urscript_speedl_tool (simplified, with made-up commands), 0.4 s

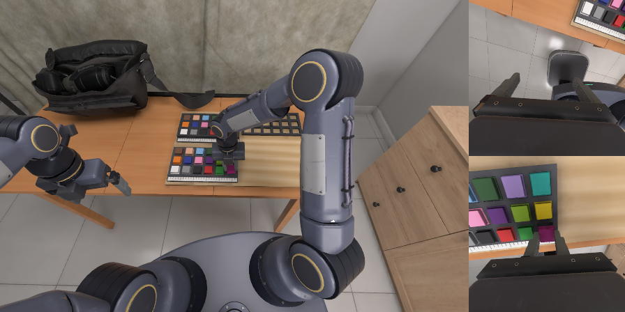R -13 660 387, 6 99 -8, 100 -7 -2, 29. L -327 464 193, 0 100 0, 99 0 17, 110. Base. Camera 716, 0 83 55, 100 0 0

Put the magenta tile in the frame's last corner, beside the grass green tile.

right: speedl(in_tool([0.007, -0.006, 0.025, 0.08, 0.11, 0.00]), a=5)
right: rq_move(255)
left: speedl(in_tool([0.000, 0.000, 0.000, 0.00, 0.00, 0.00]), a=5)
left: rq_move(0)
set_base([0.000, 0.000, 0.000])
